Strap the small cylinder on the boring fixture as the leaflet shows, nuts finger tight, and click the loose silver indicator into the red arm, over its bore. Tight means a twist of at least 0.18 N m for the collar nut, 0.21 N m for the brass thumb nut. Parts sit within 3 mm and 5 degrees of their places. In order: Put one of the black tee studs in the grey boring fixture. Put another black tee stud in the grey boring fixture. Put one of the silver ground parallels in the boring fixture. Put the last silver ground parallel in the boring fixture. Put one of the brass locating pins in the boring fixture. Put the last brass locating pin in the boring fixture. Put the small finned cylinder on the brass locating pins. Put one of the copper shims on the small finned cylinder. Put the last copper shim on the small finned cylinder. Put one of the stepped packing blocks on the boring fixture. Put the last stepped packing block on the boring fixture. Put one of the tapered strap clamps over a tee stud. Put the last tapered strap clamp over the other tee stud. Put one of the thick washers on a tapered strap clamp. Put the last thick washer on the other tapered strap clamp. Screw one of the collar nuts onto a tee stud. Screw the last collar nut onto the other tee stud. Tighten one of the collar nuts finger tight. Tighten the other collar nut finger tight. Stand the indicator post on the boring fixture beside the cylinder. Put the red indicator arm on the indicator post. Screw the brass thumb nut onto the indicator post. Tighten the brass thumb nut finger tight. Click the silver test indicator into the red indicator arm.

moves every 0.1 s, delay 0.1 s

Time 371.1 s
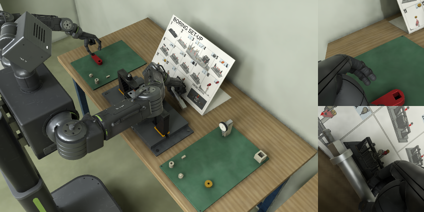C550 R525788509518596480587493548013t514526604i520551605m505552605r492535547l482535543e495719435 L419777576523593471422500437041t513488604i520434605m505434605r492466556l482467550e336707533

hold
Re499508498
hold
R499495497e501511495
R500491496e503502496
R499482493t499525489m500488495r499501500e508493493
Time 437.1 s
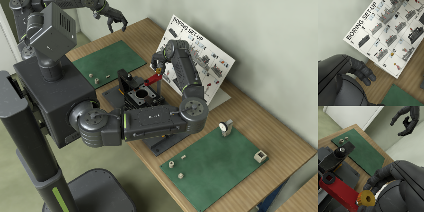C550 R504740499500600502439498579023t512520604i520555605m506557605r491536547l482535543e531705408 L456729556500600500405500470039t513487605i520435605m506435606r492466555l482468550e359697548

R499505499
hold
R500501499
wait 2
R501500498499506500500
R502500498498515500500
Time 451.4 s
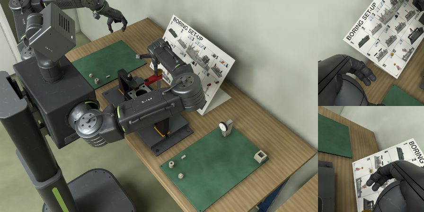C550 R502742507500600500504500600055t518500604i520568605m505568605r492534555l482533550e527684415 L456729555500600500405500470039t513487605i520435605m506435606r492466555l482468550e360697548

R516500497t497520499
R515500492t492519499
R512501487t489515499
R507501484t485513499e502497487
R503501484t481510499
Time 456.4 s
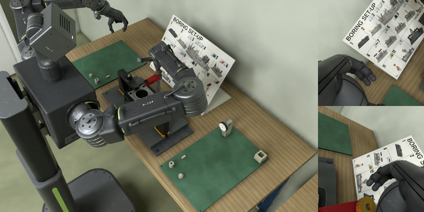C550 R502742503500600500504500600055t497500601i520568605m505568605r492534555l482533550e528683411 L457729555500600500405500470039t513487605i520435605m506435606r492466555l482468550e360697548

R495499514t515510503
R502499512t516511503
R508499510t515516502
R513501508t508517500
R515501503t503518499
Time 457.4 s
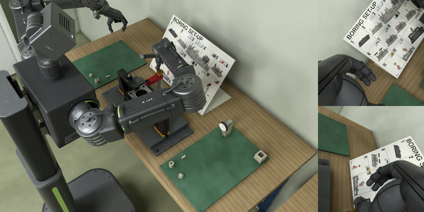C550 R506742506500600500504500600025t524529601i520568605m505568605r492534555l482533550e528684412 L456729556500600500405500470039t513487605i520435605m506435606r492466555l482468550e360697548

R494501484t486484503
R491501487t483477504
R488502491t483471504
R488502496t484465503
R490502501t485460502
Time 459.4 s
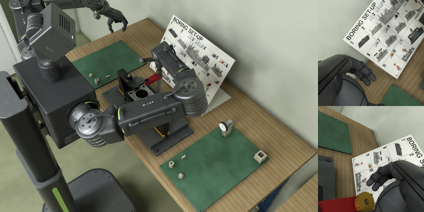C550 R504742502500600500504500600041t510514604i520568605m505568605r492534555l482533550e528684409 L456729555500600500405500470039t513487605i520435605m506435606r492466555l482468550e360697548

hold
Rt504514498
Rt505513499
hold
R497499503t506512499
R492498505t507511499
R489498507t507511499
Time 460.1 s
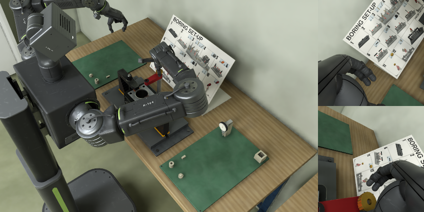C550 R503742502500600500504500600041t512514604i520568605m505568605r492534555l482533550e528683409 L456729555500600500405500470039t513487605i520435605m506435606r492466555l482468550e360697548

R488498511t506511499
R492498514t503510499
R498499515
R504499513t498502500
R509499509t497492501
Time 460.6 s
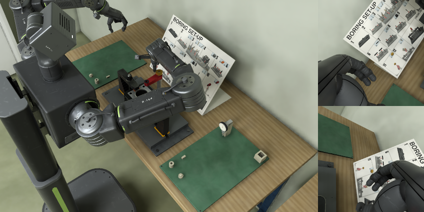C550 R501742507500600500504500600032t516523604i520568605m505568605r492534555l482533550e527683414 L456729556500600500405500470039t513487605i520435605m506435606r492466555l482468550e359697548

R512499504t496489501
R514500500t497489500
R514500495t495490500
R514500489t492489500
R510500484t490487500e503498485
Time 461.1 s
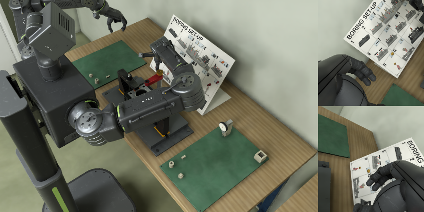C550 R505742509500600500504500600034t520521604i520568605m505568605r492534555l482533550e527685414 L455729556500600500405500470039t513487605i520435605m506435606r492466555l482468550e359697548

R505500480t488484500
R500501479t486478500
R494502481t485472501
R490502484t487466501
R486503490t491460501
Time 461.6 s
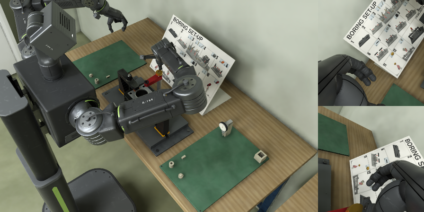C550 R505741504500600500504500600024t504531600i520568605m505568605r492534555l482533550e528683409 L456729556500600500405500470039t513487605i520435605m506435606r492466555l482468550e360697548

R484504496t498457500
R484502504t510467498
R490500512t511503502
R497500515t509516504
R504501513t507521504
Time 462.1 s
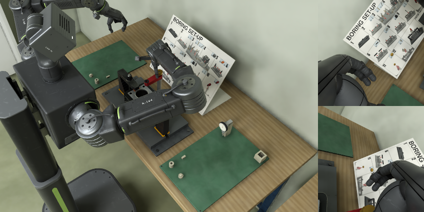C550 R500742506500600500503500600058t509497603i520568605m505568605r492534555l482533550e527683413 L456729556500600500405500470039t513487605i520435605m506435606r492466555l482468550e360697547

R509500509t503514501
R513499505t501514500
R515500501t497514499
R516500497t493514499
R516500491t491513499
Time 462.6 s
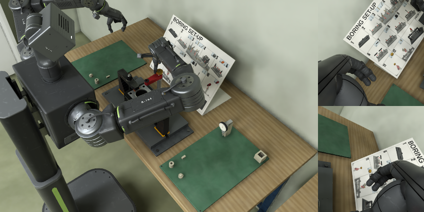C550 R503742508500600500504500600047t524508604i520568605m505568605r492534555l482533550e527685414 L455729556500600500405500470039t513487605i520435605m506435606r492466555l482468550e360697548

R512500487e503498486
R507501483t485504500
R501501482t484495501
R495501483t482488502
R492501487t479481502
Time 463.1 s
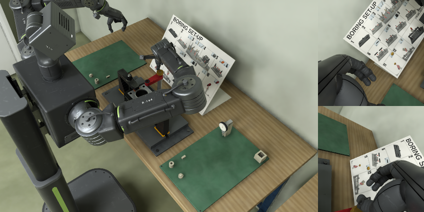C550 R505741505500600500504500600021t520534600i520568605m505568605r492534555l482533550e528684410 L456729556500600500405500470039t513487605i520435605m506435606r492466555l482468550e360697548

R489502492t479474503
R489502497t480467503
R490502501t483462502
R494502505t487458501
R500502507t491456498
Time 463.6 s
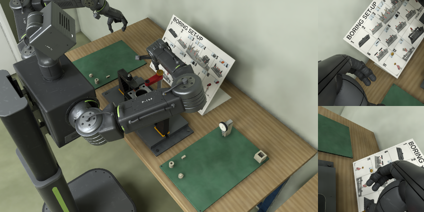C550 R500741506500600500503500600026t504529602i520568605m505568605r492534555l482533550e527683412 L456729556500600500405500470039t513487605i520435605m506435606r492466555l482468550e360697548

R505503507t495456497
R511503504t499460496
R515504500t501466496
R518504495t501471496
R518504490t499476496
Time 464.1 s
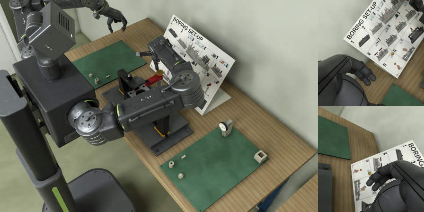C550 R503741510500600500503500600042t513513605i520568605m505568605r492534555l482533550e527684415 L456729556500600500405500470039t513487605i520435605m506435606r492466555l482468550e360697548

R515505485t495480496e503501489
R511505481t491483496
R506505478t487484497
R502505478t485483498
R497504480t484479500
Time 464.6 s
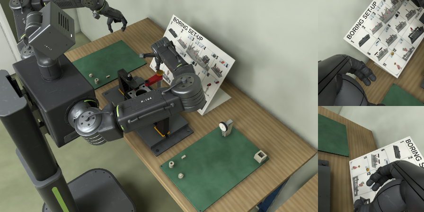C550 R505741506500600500504500600029t522526599i520568605m505568605r492534555l482533550e528683411 L455729556500600500405500470039t513487605i520435605m506435606r492466555l482468550e360697548

R494504483t482476501
Rt481474502
Rt482472503
hold
Rt485471503
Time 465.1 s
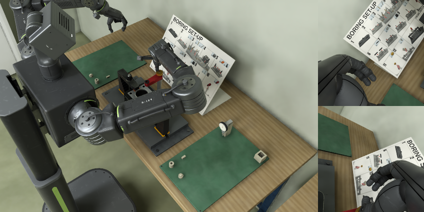C550 R502741504500600500504500600023t515532597i520568605m505568605r492534555l482533550e528683410 L455729556500600500405500470039t513487605i520435605m506435606r492466555l482468550e360697548

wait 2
R499503494t487471503
R495503496
R493503500
R494502504t490471503
R499503508t492472503
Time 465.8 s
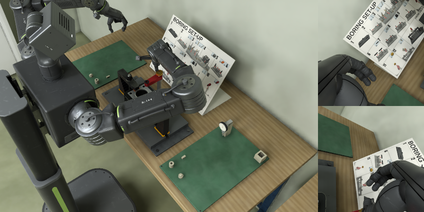C550 R501741505500600500504500600026t511529598i520568605m505568605r492534555l482533550e527683412 L456729556500600500405500470039t513487605i520435605m506435606r492466555l482468550e360697548

R504503509t494475502
R510503508t496479502
R514503505t497482501
R517503500
R518504495t494488500
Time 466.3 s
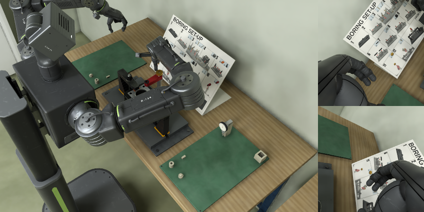C550 R502741509500600500504500600042t515513601i520568605m505568605r492534555l482533550e527684415 L456729556500600500405500470039t513487605i520435605m506435606r492466555l482468550e360697548

R516504489t491489500
R513504484t487489500
R508504480t484488500e503499485
R504504479t483485500
R498505480t481481500
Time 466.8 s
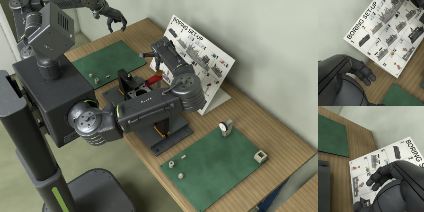C550 R505741507500600500504500600032t522523600i520568605m505568605r492534555l482533550e528684411 L455729556500600500405500470039t513487605i520435605m506435606r492466555l482468550e360697548

R494505483t480478501
R491504488t479475501
R490504493t481473502
R491504499
R493503504t488472503
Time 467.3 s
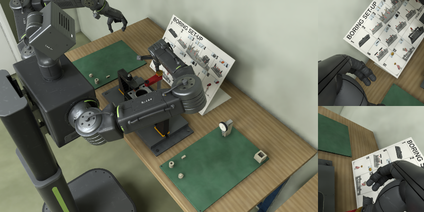C550 R501741504500600500504500600024t509531597i520568605m505568605r492534555l482533550e528683411 L456729556500600500405500470039t513487605i520435605m506435606r492466555l482468550e360697548

R498503507t492472503
R503504509t495474503
R509504507t499476502
R513504504t501480502
R516505499t501483501
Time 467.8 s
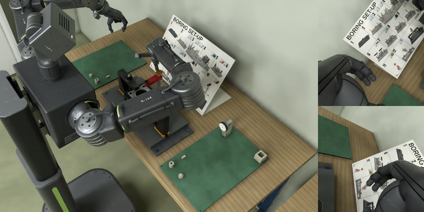C550 R501741508500600500504500600037t508518600i520568605m505568605r492534555l482533550e527683415 L456729556500600500405500470039t513487605i520435605m506435606r492466555l482468550e360697548

R517505494t500485501
R515505489t498486501
R512505484
R507506481t492485501e504501485
R502506479t490482501e503499486
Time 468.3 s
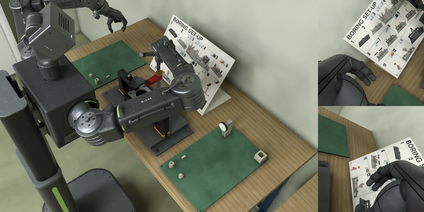C550 R505741508500600500504500600034t519521600i520568605m505568605r492534555l482533550e528684412 L455729556500600500405500470039t513487605i520435605m506435606r492466555l482468550e360697548

R496506481t488479501
R491506483t488476502
R489505488t489473503
R487505493
R488504499t495470504
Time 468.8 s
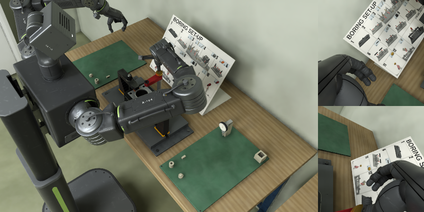C550 R503741504500600500504500600023t511532597i520568605m505568605r492534555l482533550e528683410 L456729556500600500405500470039t513487605i520435605m506435606r492466555l482468550e360697548

R491504504t497470505
R497505507t500471504
R503506509t502474503
R509506508t504478503
R513507505t505481502
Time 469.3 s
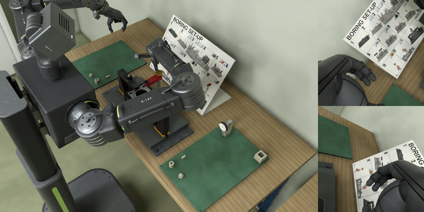C550 R501741507500600500503500600037t510518599i520568605m505568605r492534555l482533550e527683415 L456729556500600500405500470039t513487605i520435605m506435606r492466555l482468550e360697548

R515507500
R516508494t501487501
R515508489
R513508484t494488501
R508508481t492487502e504501484
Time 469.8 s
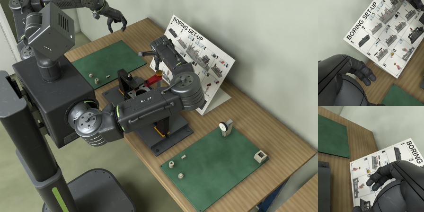C550 R504740508500600499504501600040t523515600i520568605m505568605r492534555l482533550e527684413 L455729556500600500405500470039t513487605i520435605m506435606r492466555l482468550e360697548

R503508480t488485502
R497508481t488482502
R493508484t483479503
R494507487
Rt483475503
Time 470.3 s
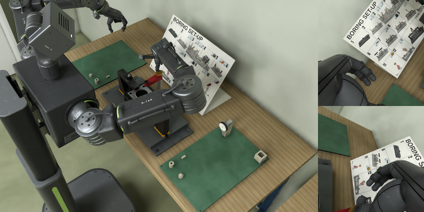C550 R504741504500600500504500600027t519528597i520568605m505568605r492534555l482533550e528683410 L456729556500600500405500470039t513487605i520435605m506435606r492466555l482468550e360697548

Rt485474503
hold
Rt489474504
hold
R503506495t491474504
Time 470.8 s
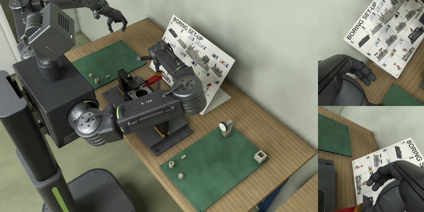C550 R503741503500600500504500600026t513529597i520568605m505568605r492534555l482533550e528683409 L456729556500600500405500470039t513487605i520435605m506435606r492466555l482468550e360697548

R503502495t492474504
R503497493t493474504
R503497488
R501500484t496480503
R499505486t500488501
R497508492t504501502
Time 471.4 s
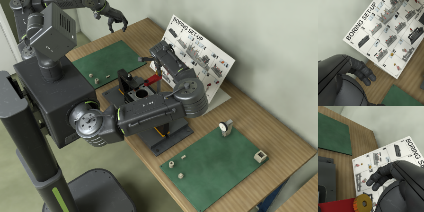C550 R504740499500600500504500600052t507503601i520568605m505568605r492534555l482533550e528683406 L456729556500600500405500470039t513487605i520435605m506435606r492466555l482468550e360697548

R494507504t506508503
R491504513
R490501518
R492500518e495497521
R496500516
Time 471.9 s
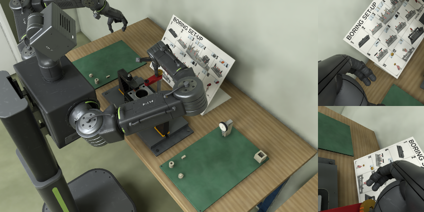C550 R501742504500600500503500600046t513509604i520568605m505568605r492534555l482533550e528683411 L456729556500600500405500470039t513487605i520435605m506435606r492466555l482468550e359697548

R502499515
R508499512t499503500
R513499509
R516500503t495505500
R517500497t492506500
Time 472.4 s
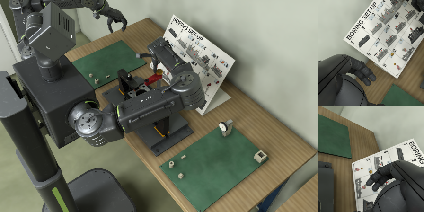C550 R502742508500600500504500600047t520508604i520568605m505568605r492534555l482533550e527684415 L455729556500600500405500470039t513487605i520435605m506435606r492466555l482468550e360697548

R516500491t489506500
R513501486
R508501482t486496500
R502502480t483490500
R496502481t482482501
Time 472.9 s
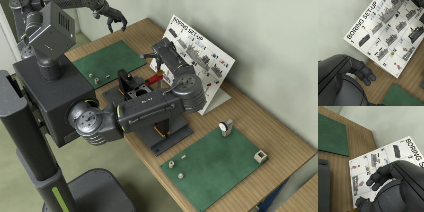C550 R505741506500600500504500600022t516533601i520568605m505568605r492534555l482533550e528684411 L456729556500600500405500470039t513487605i520435605m506435606r492466555l482468550e360697548

R491503483t483474502
R487503488t486467502
R484503495t493463502
R483503502t502462501e496497513
R486501509t510475500
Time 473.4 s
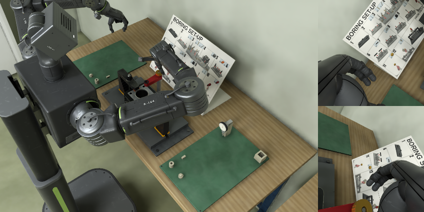C550 R502742503500600500504500600054t498501602i520568605m505568605r492534555l482533550e528683410 L457729555500600500405500470039t513487605i520435605m506435606r492466555l482468550e360697548

R494500514t512503502
R501500515t511514503
R504500510t509516502
Rt505514501
Rt501515500
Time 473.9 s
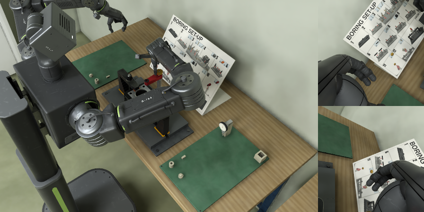C550 R501742507500600500504500600052t515503604i520568605m505568605r492534555l482533550e527683415 L456729556500600500405500470039t513487605i520435605m506435606r492466555l482468550e360697548

Rt498514500
Rt496512499
R501500499t495509499
Rt494506499
R505500500t494503500
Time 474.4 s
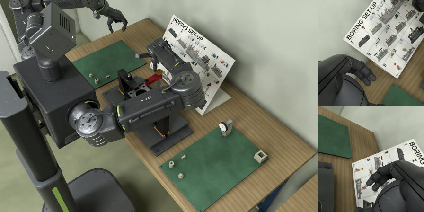C550 R501742508500600500504500600038t514517604i520568605m505568605r492534555l482533550e526683415 L456729556500600500405500470039t513487605i520435605m506435606r492466555l482468550e360697548

R510500501t497498500
R514500499t498495501
R516500495t497494501
R515500489t495492501
R512501484t493489500
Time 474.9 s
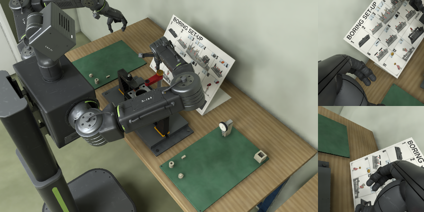C550 R505742509500600500504500600033t517522604i520568605m505568605r492534555l482533550e527684414 L455729556500600500405500470039t513487605i520435605m506435606r492466555l482468550e360697548

R506501481t492485500
R500501479t491479501
R493501481t493476501
R486501485t499474501
R481500493t505481500
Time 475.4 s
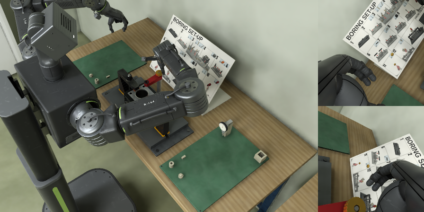C550 R506742502500600500504500600049t506506604i520568605m505568605r492534555l482533550e528684409 L457729555500600500405500470039t513487605i520435605m506435606r492466555l482468550e360697548

R482500501t506499500e497495508
R486501508t505508501
R491501512t504511501
R497499513
R502499513t501506500
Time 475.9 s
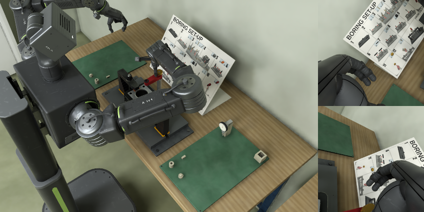C550 R500743505500600500504500600048t513507605i520568605m505568605r492534555l482533550e527683413 L456729556500600500405500470039t513487605i520435605m506435606r492466555l482468550e360697548

R508499511t500506500
R512500508
R516500503t496507499
R517500498t492508499
R517500491
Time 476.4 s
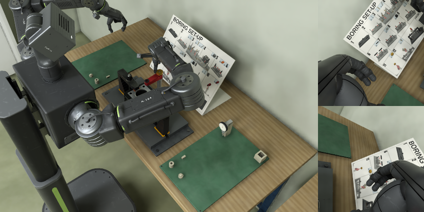C550 R503742509500600500504500600042t521513604i520568605m505568605r492534555l482533550e527684415 L455729556500600500405500470039t513487605i520435605m506435606r492466555l482468550e360697548

R513500486t488502500
R507501481t486496500
R501501480t484489501
R495502481t485481501
R490502484t490476502e500497495
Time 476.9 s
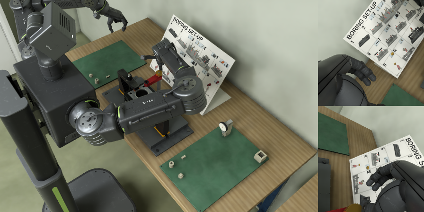C550 R506742505500600500504500600026t506529601i520568605m505568605r492534555l482533550e528684410 L456729556500600500405500470039t513487605i520435605m506435606r492466555l482468550e360697548

R489502489t497473502
Rt502478501
Rt508493501
Rt509504501
Rt509508501
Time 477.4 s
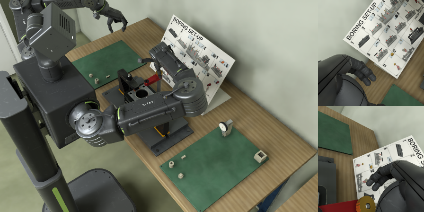C550 R503742502500600500504500600052t507503604i520568605m505568605r492534555l482533550e528683409 L456729556500600500405500470039t513487605i520435605m506435606r492466555l482468550e359697548

Rt505507501
Rt503505500
R499499498t502504500
R500500499t502504500
R502500499t501504500
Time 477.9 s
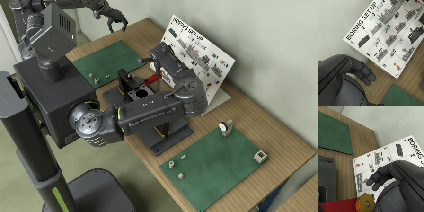C550 R504743502500600500504500600045t512510604i520568605m505568605r492534555l482533550e528684409 L456729556500600500405500470039t513487605i520435605m506435606r492466555l482468550e359697548

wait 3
R500500499t500504500
hold
hold
R495500501
R491500504t500504500
R489500508
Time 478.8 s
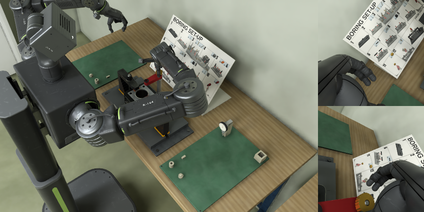C550 R504743502500600500504500600045t513510604i520568605m505568605r492534555l482533550e528684409 L456729556500600500405500470039t513487605i520435605m506435606r492466555l482468550e360697548

R490499512
R496499515
R501499515t500506500
R508500513t499508500
R513500509t497509500
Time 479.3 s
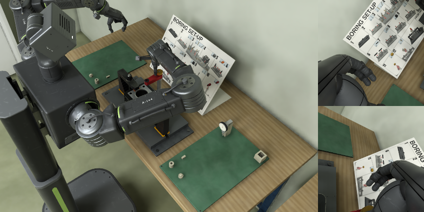C550 R501743507500600500504500600047t517507605i520568605m505568605r492534555l482533550e527684415 L456729556500600500405500470039t513487605i520435605m506435606r492466555l482468550e360697548

R516500503t494509499
R517500497t492506499
R516500490t490503499
R512500485t489497500e503499487
R505500481t490491500
